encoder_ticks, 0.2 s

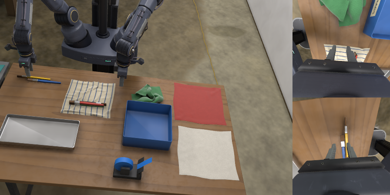R joints 22 21 9 107 -29 52 -85, 419 -332 72, 1 0 -100, -100 0 -1, 34. L joints -13 28 -1 100 -23 58 -65, 457 158 111, 0 0 -100, 100 0 0, 34. Torso joints 415. Base. Camera 1624 181 1248, -68 7 -73, -3 99 12
2297,2283,2153,3260,1714,2635,1076,34,1904,2365,2040,3187,1790,2713,1308,34,415,0,0,2048

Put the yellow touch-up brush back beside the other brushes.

2355,2278,2136,3274,1716,2601,1011,34,1904,2365,2040,3187,1789,2713,1308,34,415,0,0,2048
